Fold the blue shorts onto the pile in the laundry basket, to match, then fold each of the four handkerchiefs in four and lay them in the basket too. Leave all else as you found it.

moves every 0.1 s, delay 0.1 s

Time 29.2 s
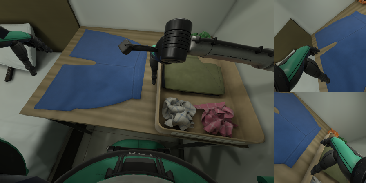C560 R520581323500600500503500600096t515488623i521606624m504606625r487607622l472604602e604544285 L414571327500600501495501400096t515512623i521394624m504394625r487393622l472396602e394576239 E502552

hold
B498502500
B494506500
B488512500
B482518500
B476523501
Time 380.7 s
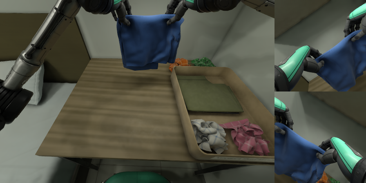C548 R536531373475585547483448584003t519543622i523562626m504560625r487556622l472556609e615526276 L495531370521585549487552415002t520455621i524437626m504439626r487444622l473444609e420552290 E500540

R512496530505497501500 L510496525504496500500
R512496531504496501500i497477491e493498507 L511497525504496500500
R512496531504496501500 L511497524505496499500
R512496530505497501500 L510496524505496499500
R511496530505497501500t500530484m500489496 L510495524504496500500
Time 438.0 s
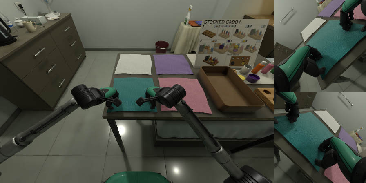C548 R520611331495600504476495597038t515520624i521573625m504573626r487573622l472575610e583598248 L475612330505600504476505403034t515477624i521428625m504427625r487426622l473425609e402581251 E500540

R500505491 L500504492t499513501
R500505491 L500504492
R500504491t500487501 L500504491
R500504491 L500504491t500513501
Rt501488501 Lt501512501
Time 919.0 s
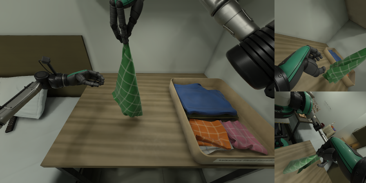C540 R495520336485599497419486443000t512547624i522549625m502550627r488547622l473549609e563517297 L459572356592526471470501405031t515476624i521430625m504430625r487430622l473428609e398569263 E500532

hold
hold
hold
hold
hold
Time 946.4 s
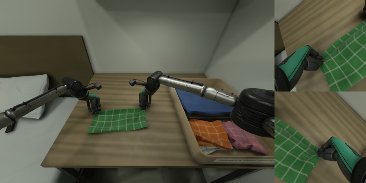C540 R510619355492591460477538590000t512547624i522549625m502551627r488547622l473549609e581551294 L448619347514591462493463408000t515452623i521445627m504450625r487453621l472451609e397562268 E500532

R501498503t503499500i499499500m502497498r500503500l500503500 L500497503t500506501i501503498m500497500r500493500l500495500
R500498503t503491500i499505500m503503498r499507501l500507500 L500498503t500515502i502497499m500491501r500490500l500492500
R500497503t504493501i499503500m502500498r500502500l500503500 L500498503t500512503i500500499m500495501r500496500
R500496505t504488500i499510500m502506498r500507500l500505500 L500497506t500514501i500493499m500491500r500492500l500494500
R500495508t504496500i499507499m501502499r500501500l500501500 L500496508t500504500i500497500m500498500r500497500l500496500
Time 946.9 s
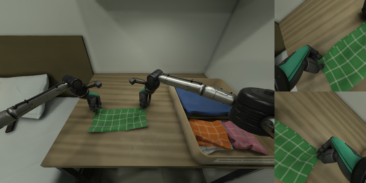C540 R511618357493591460477538590000t514539625i521551626m504553625r487553622l473555609e580551294 L448617349514591462493463408008t515465625i521443625m504442626r487443621l472442609e398562270 E500532

R500495510t502493499i499511497m500506500r500506500l500506500 L501495509t500506500i500493500m500494500r500492500l500492500
R500496510t499499500i500503499m500502501r500503500l500504500e493495503 L500495509t500501500i500497501m500498500r500497500l500495500
R500496509t498495500i501506501m500507501r500509500l499509500 L500495509t500505500i500494500m500494500r500493500l500492500
R500494508i501503501l500506500 L500494508t500501500i500498500m500498500r500498500l500498500
R499488503503495501500t499491500i500508500m500510500r500509500l500508500 L498488504503502500500t500504500i500496500m500496500r500495500l500495500
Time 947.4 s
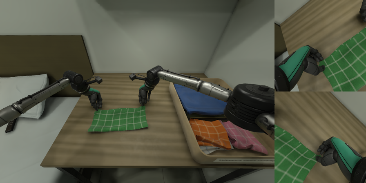C540 R511615362493591460477538590015t515532624i521563625m504561626r487562622l472563609e576549295 L448615354514591462493463408022t515472625i521435625m504435625r487434621l472432609e401561273 E500532

R498481498506490501500t500498500i500501500m500502500r500502500l500502500 L496481498506503499500t500502500i500498500m500498500r500499500l500498500
R498477495508487500500t500495500i500505500m500506500r500505500l500506500 L496478495507503499500t500504500i500496500m500496500r500496500l500496500e485490489
R497476495508486500500t500498500i500501500m500502500r500502500l500503500 L496478494507503499500t500502500i500498500m500499500r500499500l500499500
R498478495508487500500t500492500i500508500m500508500r500508500l500508500 L495478495507503499500t500503500i500497500m500497500r500497500l500497500
R498478495508487501500t500498500i500502500m500501500r500502500l500502500 L495479496507503499500
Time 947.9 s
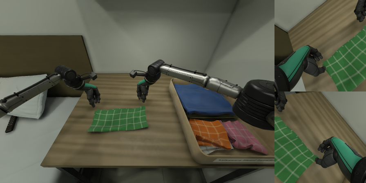C540 R510605361499595470459527587028t515525624i521568625m504569626r487569622l473571609e581546295 L446605353514595471488473405029t515475624i521431625m504431625r487430621l472428609e396557270 E500532

R498478496507487501500t500494500i500506500m500506500r500506500l500506500 L496478496507503499500t500503500i500497500m500497500r500497500l500497500
R498479496506488500500t500494500i500506500m500506500r500506500l500506500 L496479495506503499500m500498500l500498500
R498487497504492500500 L498487497
L499495499
R500500500 L500499500500500500500
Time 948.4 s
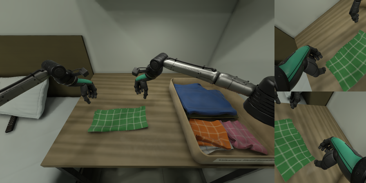C540 R509596360503598481443517580046t515517624i521577625m504577626r487578622l473580610e586543294 L444596352514597480483482403035t515478624i521428625m504428625r487427621l473425609e391554264 E500532

hold
hold
R494501495501493501500t500498500i500502500m500502500r500502500l500502500 L496496497502501498500
R487502491503486501500e499501500 L492492494503502497500
R484503489503483501500t500497500i500503500m500503500r500503500l500503500e498501500 L489490492504502497500
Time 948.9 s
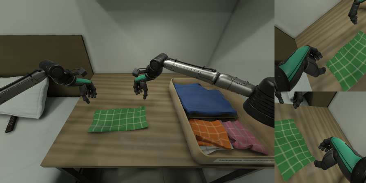C540 R507597359503598482438516577048t515516624i521579625m504579626r487579622l473581610e586543294 L443595351515597482482484403035t515478624i521428625m504428625r487427621l473425609e390554263 E500532

R484503489503484502500 L490490492504502496500
R485504489503484502500t500497500i500503500m500503500r500503500l500503500 L490491492504502496500
R486504489503483502500i500502500 L490491492504502497500
R485503489503483501500t500497500i500503500m500503500r500503500l500503500 L490490492504502497500
R484503489502483501500 L490490493504502496500
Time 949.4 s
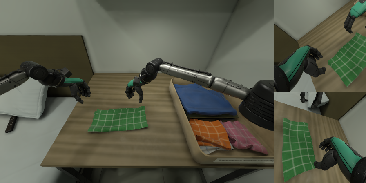C540 R499599353505599489417510555055t514512624i521582625m504582626r487583622l472585610e584545294 L438590347520597489478493403035t515478624i521428625m504428625r487427621l473425609e385551255 E500532

R485503489502484502500t501496500i500503500m500503500r500503500l500503500 L490491493504502496500
R486504489503484502500 L490491492504503497500
R485508489503484502500 L490491491503503497500
R485513489502485502500 L490492490502503496500
R485515489501486503500 L491493489501503496500
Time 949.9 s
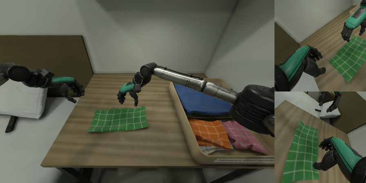C540 R491602348505600496404506528062t515508624i521585625m504586626r487586622l472589609e580549294 L433585343526596494473501404035t515478624i521428625m504428625r487427621l473425609e380546246 E500532

R484515489501485503500 L491492490501503496500
R485515490501485503500 L491492490502503496500
R484516489502485503500e487508500 L490493489502503496500
R485516488502486503500 L490493489502503496500
R486514489502487502500 L491493490501503496500
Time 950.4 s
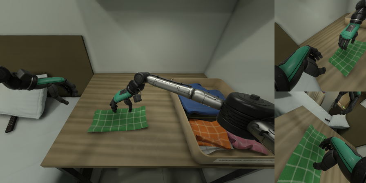C540 R483610342501600499400501501063t515508624i521585625m504586626r487586622l472588609e574555294 L428582338532595496468507405035t515478624i521428625m504428625r487427621l473425609e378540238 E500532

R491509493501491501500 L495495494
hold
L501500500500500500500
hold
L500500499
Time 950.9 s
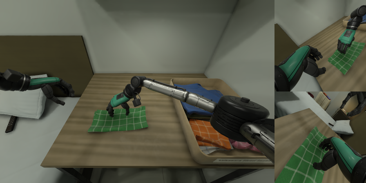C540 R480614340499600500400499491063t515508624i521585625m504586626r487586622l472588609e570558294 L427580336535594496467509406035t515478624i521428625m504428625r487427621l473425609e377537235 E500532

R500500500
R500504499
R500509498
R500511498
R499511498
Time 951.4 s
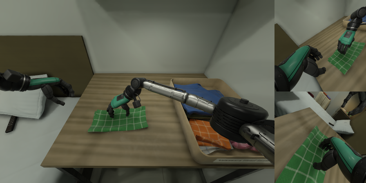C540 R480616339499600500400499491063t515508624i521585625m504586626r487586622l472588609e570559294 L426580336535594496467508406035t515478624i521428625m504428625r487427621l473425609e377537234 E500532

R499509498
R500507499
R500505500
R500505500
hold
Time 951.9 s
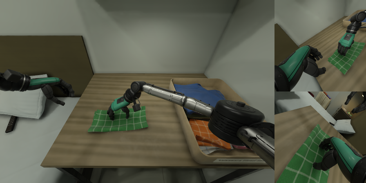C540 R479620339499600500400499491063t515508624i521585625m504585625r487586622l472588609e569561293 L426580336535594496467508406035t515478624i521428625m504428625r487427621l473425609e377537235 E500532

hold
Rt499501500
hold
Rr500498500
Rt500507500i500497500m500498500r500494500l500494500
Rt500513500i500494500m500497500l500493500
Rt501518499i500491500m500495500
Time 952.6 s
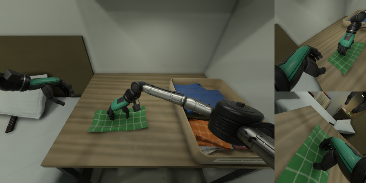C540 R479620339499600500400499491061t515509624i521584625m504585625r487582622l473585610e569561293 L426580336535594496467509406035t515478624i521428625m504428625r487427621l473425609e377537235 E500532

Rt501519498i500491499m500494499r500497500l500497499
Ri500492499m500493499r500495500l500496500
Rt500507499m500494500r500494500l500495500
Rt500499500i500499500m500497500r500497500l500498500
Rt499491502i500503501m500501501r500502500l500502500
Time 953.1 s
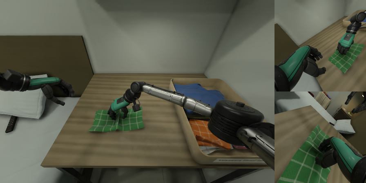C540 R479620339499600500400499491032t516528623i521573624m504577624r487575622l473577609e569561293 L427580336535594496467509406035t515478624i521428625m504428625r487427621l473425609e377537235 E500532

Rt499487502i500506501m500503501r500505500l500505500
Rt499487502i500506501
Rt500487500i500505500m500503500
Rt500489500i500502500
Rt500490500
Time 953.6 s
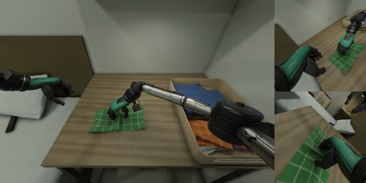C540 R479620339499600500400499491049t515516624i521580625m504580625r487580622l473582609e569561293 L426580336535594496467509406035t515478624i521428625m504428625r487427621l473425609e377537235 E500532

Rt500498500i500498500m500499500r500499500l500499500
Rt500507500i500497500r500495500l500495500
Rt501517499i500493500m500497500
Rt502525496i500489498m500495499
Rt502528494i500487498m500493499r500498500l500498500
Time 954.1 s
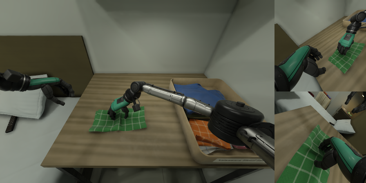C540 R479620339499600500400499491042t515520624i521576625m504578625r487575622l473577609e569561293 L426580336535594496467509406035t515478624i521428625m504428625r487427621l473425609e377537235 E500532

Rt501517496m500493499r500495500l500495500
Rt499484503i500506501m500501501r500502500l500502500
Rt498480505i500508502m500502502r500501500l500501500
Rt499482504i500510502
Rt499491501i500506501
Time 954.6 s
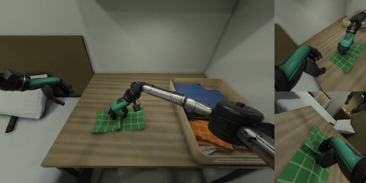C540 R479620339499600500400499491033t515525624i521573625m504574625r487575622l473577609e569561293 L426580336535594496467509406035t515478624i521428625m504428625r487427621l473425609e377537235 E500532

Rt500493501i500504501
Rt500496501i500501501m499499501r500498500l500498500
Rt500503500i500499500m500499500r500494500l500496500
Rt501509499i500496499m500498499l500494500
Rt501513498i500493499m500497499r500495500
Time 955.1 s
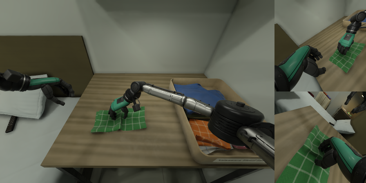C540 R479620339499600500400499491038t515521624i521574626m504573626r487571622l473574609e569561293 L426580336535594496467509406035t515478624i521428625m504428625r487427621l473425609e377537235 E500532

Rt501518496i500491498m500495499
Rt501518495i500490498m500495499r500498500l500498500
R501503499t501516495i500489498m500494499r500497500l500497500
Rt501508498i500493499m500495499r500497500l500496500
Rr500497500l500496500
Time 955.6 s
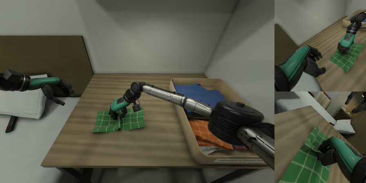C540 R479620339499600500400499491005t516544619i521562624m504566624r487566622l473569609e569561293 L427580336535594496467509406035t515478624i521428625m504428625r487427621l473425609e377537235 E500532

Rt500500501m500497500r500496500l500496500
R501502500t500501500i500496499
Rm500498500r500497500l500497500
Rt501507498i500493499m500496500
Rr500498500
Rt502515493i499488496m500494498l500499500
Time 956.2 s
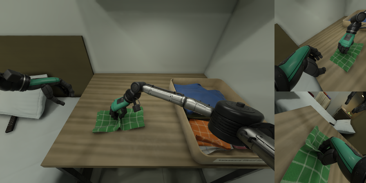C540 R479620339499600500400499491002t516545620i521561624m504563624r487561622l473563609e569561293 L426580336535594496467509406035t515478624i521428625m504428625r487427621l473425609e377537235 E500532

Rt502515493i499487496m500493498r500497500l500497500
Rt503517492i499486495m500493497
hold
Rt503520490i500483494m501492497r500498500l500498500
Rt504521488i500482493m501491496
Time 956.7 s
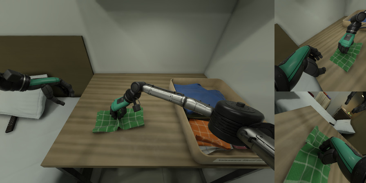C540 R479620339499600500400499491000t516548620i521561625m504561625r487557622l473559609e569561293 L426580336535594496467509406035t515478624i521428625m504428625r487427621l473425609e377537235 E500532

hold
Rt503522488i498481493m500490496r500499500l500499500
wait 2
Rt503523487i499480492m501489496r500498500l500499500
hold
Rt504523487l499499500
hold
R501498500l500499500
R501493500
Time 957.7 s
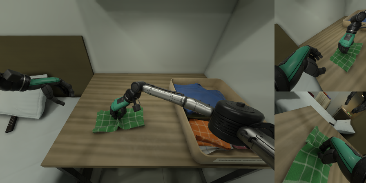C540 R479620339499600500400499491000t516548620i520561625m504560625r487555622l472557609e569561293 L426580336535594496467509406035t515478624i521428625m504428625r487427621l473425609e377537235 E500532

R500489500i500479492
R500485500
R500481500m500489495
R500477500t504524486i501479491r500499499l500499500
R499475500e503487504
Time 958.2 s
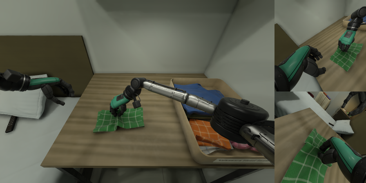C540 R480614339499600500400499491000t515548620i518561626m504559625r487555622l473556609e571559294 L427580336535594496467509406035t515478624i521428625m504428625r487427621l473425609e377537234 E500532

R500474500e503486504
R500474500499500500500e502487503
R500474500
R500474500
R500474500
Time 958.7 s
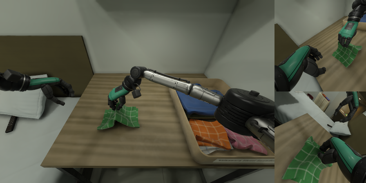C540 R479601339499600500400499491000t515548620i518561625m503559625r487554621l473555609e572552296 L426580336535594496467509406035t515478624i521428625m504428625r487427621l473425609e377537235 E500532

R500475500
R500475500
R500475500
R500475500
R500475500e500487502
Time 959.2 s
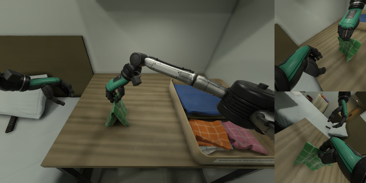C540 R480587339499600500400499491000t515548620i518561625m503559625r487554621l473555609e573547297 L426580336535594496467508406035t515478624i521428625m504428625r487427621l473425609e377537235 E500532

R500475500e500486502
R500484500
hold
hold
hold
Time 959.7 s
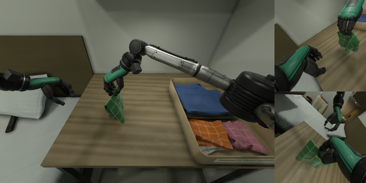C540 R479578339499600500400499491000t515548620i518561625m503559625r487554621l473555609e572542298 L427580336535594496467509406035t515478624i521428625m504428625r487427621l473425609e377537234 E500532

hold
hold
hold
hold
hold
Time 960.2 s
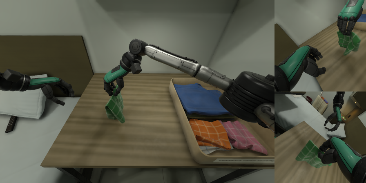C540 R479578339499600499400499491000t515548620i518561625m503559625r487554621l473555609e572542297 L426580336535594496467509406035t515478624i521428625m504428625r487427621l473425609e377537234 E500532

hold
hold
hold
hold
hold
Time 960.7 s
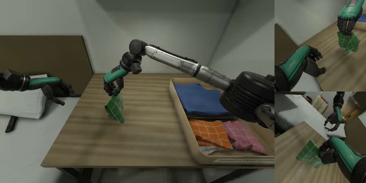C540 R479578339499600499400499491000t515548620i518561625m503559625r487554621l473555609e572542297 L426580336535594496467508406035t515478624i521428625m504428625r487427621l473425609e377537234 E500532

hold
hold
hold
hold
hold
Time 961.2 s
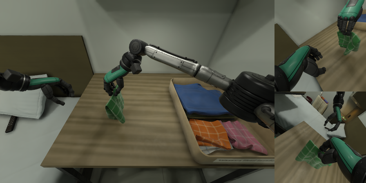C540 R479578339499600499400499491000t515548620i518561625m503559625r487554621l473555609e572542297 L426580336535594496467508406035t515478624i521428625m504428625r487427621l473425609e377537234 E500532

hold
hold
hold
hold
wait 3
R513494500500504500500
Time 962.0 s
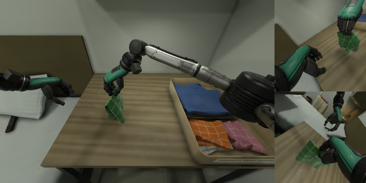C540 R479578339499600499400499491000t515548620i518561625m503559625r487554621l473555609e572542297 L426580336535594496467508406035t515478624i521428625m504428625r487427621l473425609e377537234 E500532

R525489501500508500500
R531486501500509500500
R531486501500509500500
R531486502500510500500
R530486502500510499500e527491490
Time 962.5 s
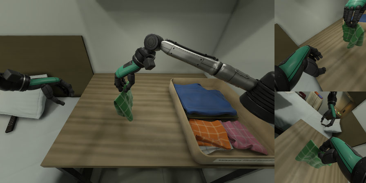C540 R493572340499600500400499505000t515548620i518561625m503559625r487554621l473555609e584541295 L426580336535594496467509406035t515478624i521428625m504428625r487427621l473425609e377537234 E500532

R530487501500509499500e526490489
R531486501500509500500
R531486501499509500500
R531487502499510499500
R532491504500511499500
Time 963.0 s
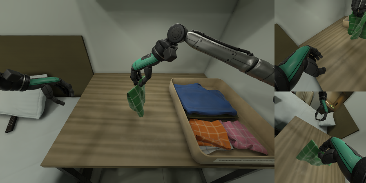C540 R509565341500600500403500523000t515548620i518560625m503559625r487554621l473555609e597537289 L426580336535594496467509406035t515478624i521428625m504428625r487427621l473425609e377537234 E500532

R533493506500513500500
R534495507500514500500
R534496507500514500500e520494484
R534496507499513499500
R534495507499513499500
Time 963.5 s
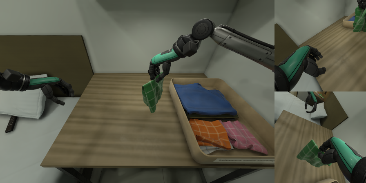C540 R527562344500600500411500545000t515548620i518561625m503559625r487554621l473555609e609535281 L426580335535594496467508406035t515478624i521428625m504428625r487427621l473425609e377537234 E500532

R533495507500514500500
R533495506501514500500
R534496506500514500500
R534495507500514499500
R534496507500514499500
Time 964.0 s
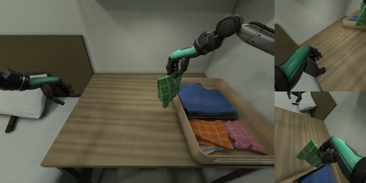C540 R545560348500600500425500566000t515548620i518560625m503558625r487554621l473555609e617534272 L426580335535594496467509406035t515478624i521428625m504428625r487427621l473425609e377537234 E500532

R534495507500513500500
R534496507500513500500e509495487
R534496507500514500500
R534495507500514500500
R534496507500514499500
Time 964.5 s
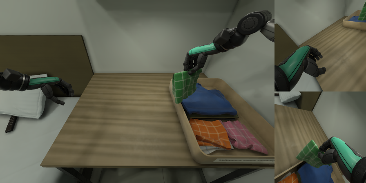C540 R563558352499600500444500583000t515548620i518560625m503558625r487554621l473555609e622532265 L426580335535594496467509406035t515478624i521428625m504428625r487427621l473425609e377537234 E500532

R533498508500512499500
R533500508500510500500
R534501508500509500500
R534501508500510499500
R533501508500510499500
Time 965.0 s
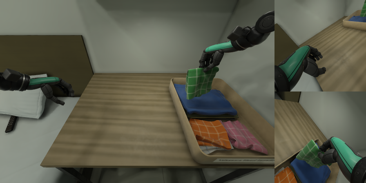C540 R580557357500600500462500593000t515548620i518560625m503558625r487554621l473555609e625532261 L426580335535594496467508406035t515478624i521428625m504428625r487427621l473425609e377537234 E500532

R533502508500509500500
R533502508500509500500
R533501508500510499500e501498498
R533501509501510499500e501497498
R533501509501509500500e500498500
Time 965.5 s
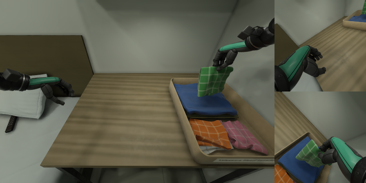C540 R598558361500600499479501598000t515548620i518561625m503558625r487554621l473555609e625533259 L426580335535594496467509406035t515478624i521428625m504428625r487427621l473425609e377537234 E500532

R533501508500509500500e499499502
R532501507500509500500e499499502
R527505505500507499500
R520508502500505499500
R516509500501504500500
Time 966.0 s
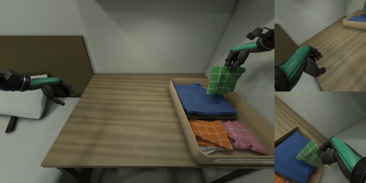C540 R614560365500600499494501600000t515548620i518561625m503558625r487554621l473555609e625532260 L426580336535594496467508406035t515478624i521428625m504428625r487427621l473425609e377537235 E500532

R516510499501503500500
R517510499500503500500
R516508499500503499500
R510505499
hold
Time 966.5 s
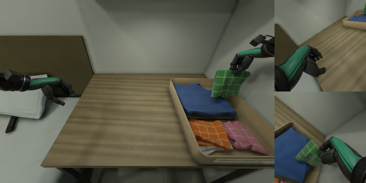C540 R622565365500600500499500600000t515548620i518561625m503558625r487554621l473555609e626534258 L426580336535594496467508406035t515478624i521428625m504428625r487427621l473425609e377537234 E500532

R500500500
hold
hold
hold
hold
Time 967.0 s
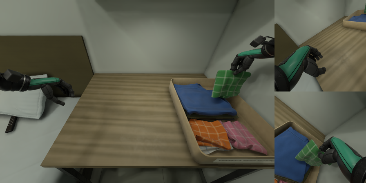C540 R622566365500600500499500600000t515548620i518561625m503558625r487554621l473555609e626534258 L426580336535594496467508406035t515478624i521428625m504428625r487427621l473425609e377537235 E500532

hold
hold
hold
hold
hold
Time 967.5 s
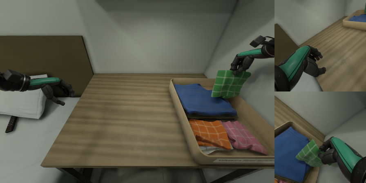C540 R622566365500600500499500600000t515548620i518561625m503558625r487554621l473555609e626534258 L426580336535594496467508406035t515478624i521428625m504428625r487427621l473425609e377537235 E500532

hold
hold
hold
hold
hold
